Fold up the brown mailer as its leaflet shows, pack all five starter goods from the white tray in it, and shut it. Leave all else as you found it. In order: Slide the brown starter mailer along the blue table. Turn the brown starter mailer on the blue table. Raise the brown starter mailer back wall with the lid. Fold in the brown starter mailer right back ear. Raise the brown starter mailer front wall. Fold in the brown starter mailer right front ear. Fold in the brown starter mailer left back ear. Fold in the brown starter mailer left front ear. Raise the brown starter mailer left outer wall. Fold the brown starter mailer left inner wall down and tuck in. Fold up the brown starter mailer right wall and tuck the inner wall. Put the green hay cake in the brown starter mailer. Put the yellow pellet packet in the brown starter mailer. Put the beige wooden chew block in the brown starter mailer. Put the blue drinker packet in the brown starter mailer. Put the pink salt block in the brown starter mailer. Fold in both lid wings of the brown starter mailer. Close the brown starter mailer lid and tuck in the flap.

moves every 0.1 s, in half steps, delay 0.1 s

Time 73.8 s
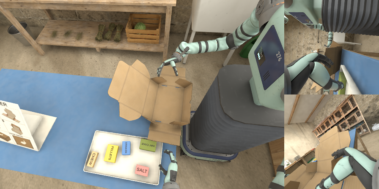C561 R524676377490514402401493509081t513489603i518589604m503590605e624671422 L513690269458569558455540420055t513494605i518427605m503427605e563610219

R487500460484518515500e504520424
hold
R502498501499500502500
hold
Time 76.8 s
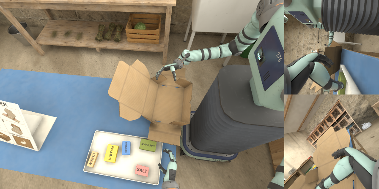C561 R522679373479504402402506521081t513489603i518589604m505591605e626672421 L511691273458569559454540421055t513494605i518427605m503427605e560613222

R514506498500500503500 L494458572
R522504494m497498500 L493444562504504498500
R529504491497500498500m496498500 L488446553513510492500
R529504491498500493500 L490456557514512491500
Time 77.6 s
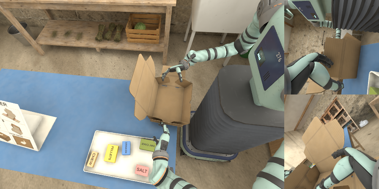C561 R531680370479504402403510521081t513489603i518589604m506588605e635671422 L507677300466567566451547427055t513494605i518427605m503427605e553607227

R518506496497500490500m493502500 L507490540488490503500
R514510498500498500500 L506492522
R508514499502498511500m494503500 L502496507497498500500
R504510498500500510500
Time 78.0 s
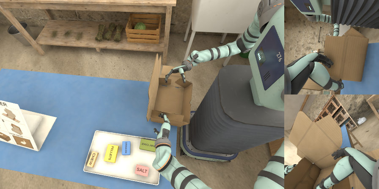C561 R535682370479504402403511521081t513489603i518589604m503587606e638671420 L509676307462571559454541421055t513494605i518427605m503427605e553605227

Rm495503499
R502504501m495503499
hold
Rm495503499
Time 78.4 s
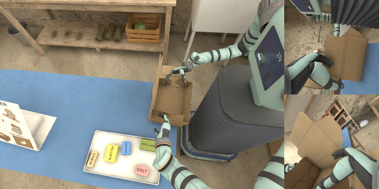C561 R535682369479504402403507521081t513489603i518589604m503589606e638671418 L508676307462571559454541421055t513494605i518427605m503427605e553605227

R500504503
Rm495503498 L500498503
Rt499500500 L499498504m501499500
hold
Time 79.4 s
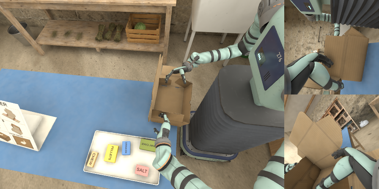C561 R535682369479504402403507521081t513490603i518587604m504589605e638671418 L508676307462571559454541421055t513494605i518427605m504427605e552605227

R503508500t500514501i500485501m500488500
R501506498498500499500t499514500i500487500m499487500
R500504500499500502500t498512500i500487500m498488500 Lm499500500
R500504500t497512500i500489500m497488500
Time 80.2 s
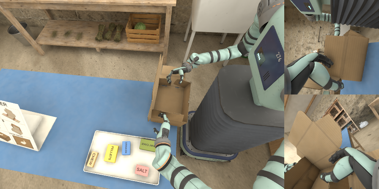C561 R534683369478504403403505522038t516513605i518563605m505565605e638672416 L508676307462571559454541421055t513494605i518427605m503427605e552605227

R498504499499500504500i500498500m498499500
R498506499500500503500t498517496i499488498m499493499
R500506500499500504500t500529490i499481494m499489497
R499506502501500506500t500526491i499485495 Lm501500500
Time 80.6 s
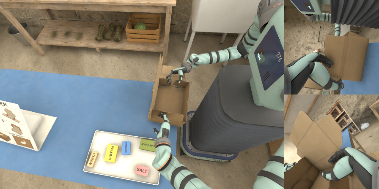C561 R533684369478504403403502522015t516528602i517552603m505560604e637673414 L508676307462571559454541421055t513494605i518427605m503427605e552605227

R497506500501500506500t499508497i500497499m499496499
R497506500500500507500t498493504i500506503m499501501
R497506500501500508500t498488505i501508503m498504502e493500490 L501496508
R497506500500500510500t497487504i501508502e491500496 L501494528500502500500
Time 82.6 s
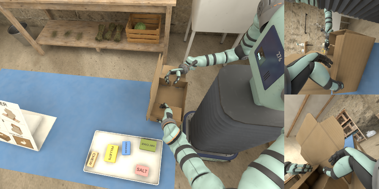C561 R530685369477504403403487522021t519527603i518561605m505559605e634673411 L511685322451580536465520408056t513494605i517424605m504427605e548609233

L498514503492498501500t500495500i500506500m500505500
L498522503486496499500
L500524500482494497500t500496500i500506500m499505500
Rt494491501m499502500 L501520498481492496500t500496500i500506500m499505500
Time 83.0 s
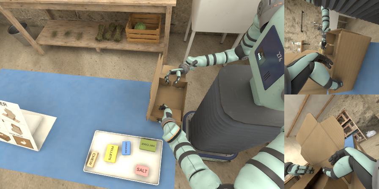C561 R531685369477504403403486522022t519526603i518562605m505560605e634673411 L511689322451583528468513406047t513490605i517427605m504432605e545608237

L504518498480490493500t500496500i500501500m500505500
R506506499 L504518498482490491500t500496500i500499500m500505500
L504518498482490491500t500496500m501500500
R506508499500500500500 L502516497480492490500t500496500
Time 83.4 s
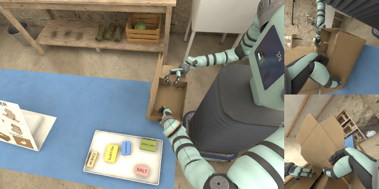C561 R531685369477504403403486522022t519526603i518562605m505560605e634673411 L512693321455588513475501403041t513485605i517428605m503436605e540604243

R506510499503500500500 L502512497480494490500t500496500m500499500
R506514499506500499500e499498512 L501510496483494490500t500496500
R506516499507500498500 L501508496483494490500t500496500
R504518498507500498500 L501506496484494491500t499496500
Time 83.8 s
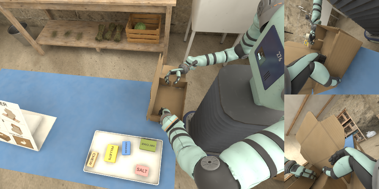C561 R531686369477508403403486521021t521527603i518562605m506560605e633673415 L512696319461592499479490403037t513481605i517428605m503434605e535597252

R503520500504500498500 L501504496489496494500t499496500
R506520499504500498500 L501502496494498498500t500499500i500503501
R506522499 L500500497496498502500t501496498i500506500m501503499
R506522499501502498500 L501498498496498502500t501496499i500506500m501505499
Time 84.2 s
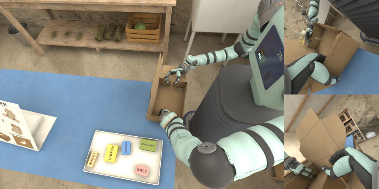C561 R530686369478512403403485520020t523528603i518562605m507561605e633672416 L512697318463593493481485403033t513478604i517430605m503434605e533595256

R506520499500502497500 L500498500497500500500
Lt500497500i500503500m500503500
Li500503500m500503500
Lt500498500i500503500m500504500
Li500503500
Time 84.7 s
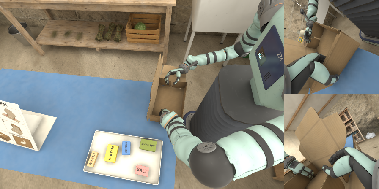C561 R530686369477514404403485521020t523529602i518562605m507561605e633672416 L512697318463593492481484403026t513474604i517433605m503436606e533595256

Lt500498499m500505499
Li500503500
R506518502494500498500
R506516502 Lt500497499i500504499
Lt500496499
Lt500495499i500505499m500505499
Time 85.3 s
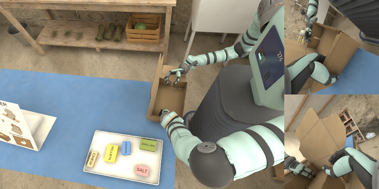C561 R531686369477513403403485521020t523529602i518562605m507561605e633672416 L512697318463593492481484403025t513473603i517434605m503436605e533595256

Lt500494499
Lt500493499i500506500m500506499
Lt500492498i500507500m500507499
Lt500491497i500508499m500508498
Lt501489497i500509499
Lt501488496i500510498m500509498
hold
Lt501487495i500511498
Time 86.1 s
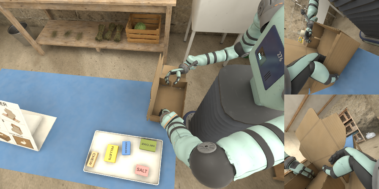C561 R531686369477513403403485521020t523529602i518562605m507561605e633672416 L512697318463593492481484403023t513472604i518435605m503437605e533595256

Lt501485494m501509497
hold
Lt501484494i499512498m500510497
Lt501483494i499513498
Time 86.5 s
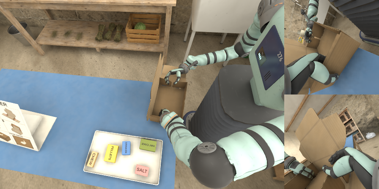C561 R531686369477513403403485521020t523529602i518562605m507561605e633672416 L512697318463593492481484403022t513471603i518436605m504437605e533595256

Lt502482493i499513497m500511497
Lt502481492i500514497m501511497
Lt502480492i500514497m501511497
L500498500t502479491
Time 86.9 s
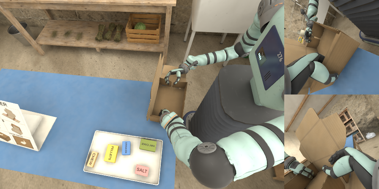C561 R531686369477513403403485521020t523529602i518562605m507561605e633672416 L512697318463593492481484403018t513470603i518440605m504440605e533595256

L500496497t502478490i499513497m500510497
L498494496t502477489i499513496m500510496
L499496494t502480491
L499498494t503481491i500513496m500510496
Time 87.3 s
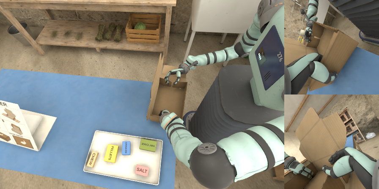C561 R531686369477513403403485521020t523529602i518562605m507561605e633672416 L512697316463593492481484403008t513464601i517444604m504444604e533594255

L498498496t503482491i500511496m500509497
L498498496t503484492i500510497m500508497
Lt503482490i500513495m500510496
Lt503480489i500515495m500511496
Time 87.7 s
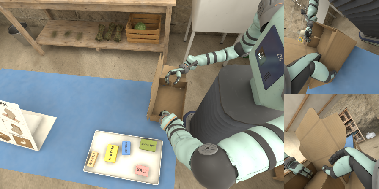C561 R531686369477513403403485521020t523529602i518562605m507561605e633672416 L512697316463593492481484403005t513462601i517445604m504445604e533594255

Lt504478488i500517494m500513495
Lt504477487i499518494m500514495
Lt504477486i499519493
Lt504476485m501515494
hold
Lt504478487i500518493m501514494
R503512500491500498500 L498498499506502499500t501489495i500508498m500506498
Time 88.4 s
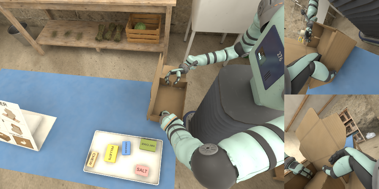C561 R531686369477513403403485521020t523529602i518562605m507560605e633672416 L512697316463593492481484403004t514462601i518445604m504445605e533594255

R503504502484500501500 L498500499514504498500t499500500i499500500m499500500
R503492502484500501500 L499502502518506496500t500501500i499499500m499499500
R504478501490500500500 L501500506516506495500t500501500i499498500m499498500
R504470501493500500500 L502498504512506497500i500499500
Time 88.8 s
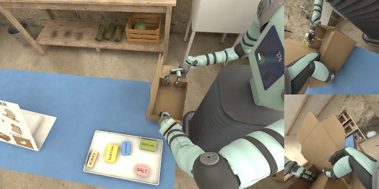C561 R531684369478506403403486521028t516521604i518562605m504561605e634673414 L512697316466594504477496403009t513464602i517443605m503443605e535597251

R503468502 L503496502508504499500
R504478501t499498500m500501500 Lt500499499
R503490500
hold
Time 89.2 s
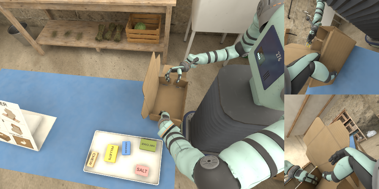C561 R531679369477504403403487522032t513517604i518562605m504562605e635672416 L512697317466594508475500403009t513464602i517443605m503442605e536598249

hold
L503498500
R500498500
hold
Lt500499499
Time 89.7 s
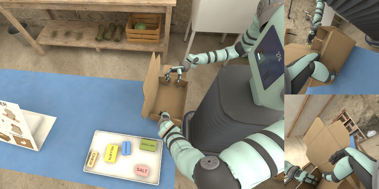C561 R531679369477503403403487522033t513517604i518562605m504562605e634672416 L512697317467594508475500403009t513464601i517442605m503442605e536598249

L503498500i500500499
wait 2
Lt499510503i500499501m501502500
L503498500i500501501
L504498498
Lt500505501i500503500
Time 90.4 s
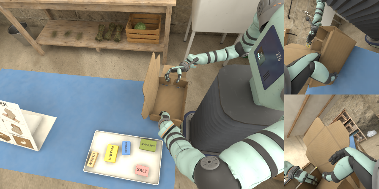C561 R531679369477503403403487522033t513517604i518562605m504562605e634672416 L512697317467594508475500403016t512472603i517442605m504444605e536598249

Lt500504501
hold
hold
Lt500495500i500503500m500504500
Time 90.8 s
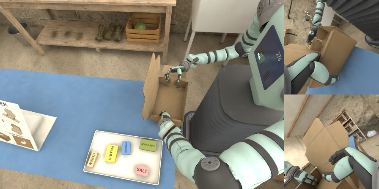C561 R531679369477503403403487522033t513517604i518562605m504562605e634672416 L512697316467594508475500403019t512476605i517444605m504444605e536598249

hold
Li500503501m500504501
Lt500495500i500503500m500505500
Lt500496500i500504500m500505500
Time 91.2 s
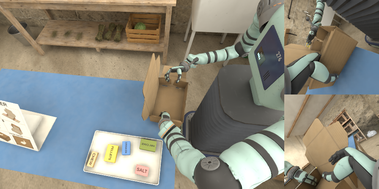C561 R531679369477503403403487522033t513517604i518562605m504562605e634672416 L512697316467594508475500403010t512471604i517448605m504448606e536598249

Lt500496500i500505500m500506500
Lt500500499m500500499
Lt500498499i500502500m500502499
Lt502485495i500508497m500506497
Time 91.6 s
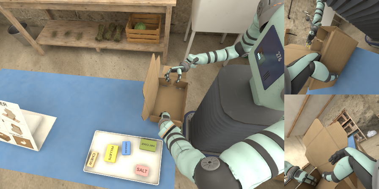C561 R531679369477503403403487522033t513517604i518562605m504562605e634672416 L512697316467594508475500403007t512470605i517451606m504450605e536598249

Lt504471486i499516492m500511495
Lt506462477i499523487m500514493
hold
Lt506464478
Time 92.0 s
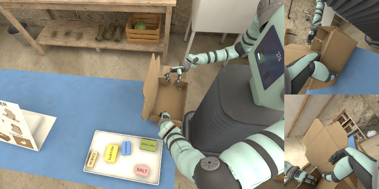C561 R531679369477503403403487522033t513517604i518562605m504562605e634672416 L512697316467594508475500403003t512467604i517452605m501452605e536598249

hold
hold
L503500500
L503504500
L502508501
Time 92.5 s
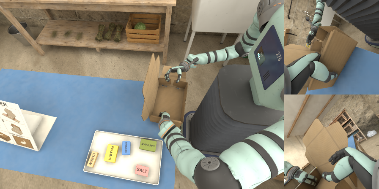C561 R531679369477503403403487522033t513517604i518562605m504562605e634672416 L512698316466594508475500403003t512468604i517452605m501452605e536599249

L502514501
L503520500
L501522498
hold
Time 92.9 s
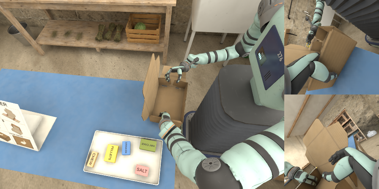C561 R531679369478503403403487522033t513517604i518562605m504562605e634672416 L512698316466594509475500403003t510468604i517453604m500453605e536600249

hold
L500520500500500497500
hold
hold
R510488527519492502500t499495500i500505500m500505500 L501508498t504476489i500513494m503508497
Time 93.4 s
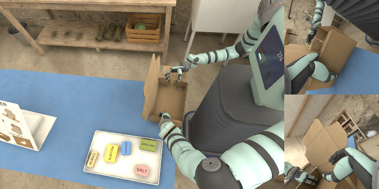C561 R531679369477503403403487522033t513517604i518562605m504562605e634672416 L512698317466594509475500403003t510468604i517453604m500453604e536600249

R522478551539480501500t499489500i500511500m500510500 L501496498t501496499i500502500m501501500
R526478552552472504500t500484500i500516500m500515500 L502494501t500501500i500499500m499500500
R528484543559468504500t500482500i500517500m500517500 L502488501t499502500m499499500
R529486534562466504500t500482499i500516499m500518500 L503472500t499501499i500499499m499498499
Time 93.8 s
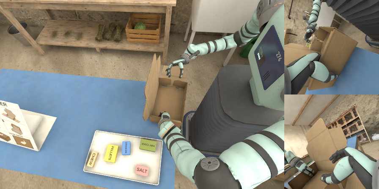C561 R536677379492533406402481502057t513505604i518575605m504574605e631661442 L512698317467594508475500403007t511471605i517451605m500451605e536598249

R531486533564466505500t500487499i500511499 L504454498t500501499i500498499m500498499
R531488533564466505500i500507499 L501428496502502491500t501508499i500492500m500492499
R530490530564466505500e459430559 L501410496502502484500t502515500i500483501m501488501
R530492530562466507500 L504416505502502484500t502517500i500481501m502484501
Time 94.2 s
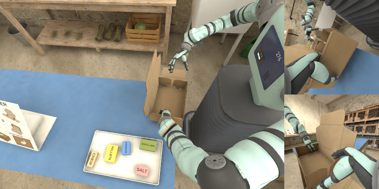C561 R543677387511573433406486468081t513490603i518589604m504589605e623644460 L512686316471595510475502403016t511475604i517446604m500446604e536583251

R533496529558468513500 L507436520502502484500t501517501i500481501m502482501
R539506524550466527500 L515464554498500486500t500515500i500485500m502485500
R544516518543462539500 L521494585494500491500t500510500i501492500
R548522516537460545500 L523532589494500495500i501498500
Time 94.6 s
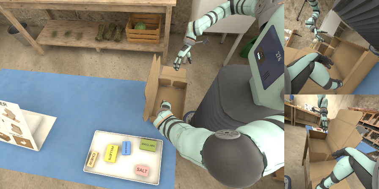C561 R550678394509596472420491441081t513489603i518590604m504589605e624636465 L515675325481598509475504403057t512494605i517424605m502427605e534574264

R550524517534460548500 L521564573495498496500
R550526517536460549500 L515582544495498496500i500501500
R549526514534460548500e572490494 L507584518497500498500
R550528513534460548500e570486492 L505572504
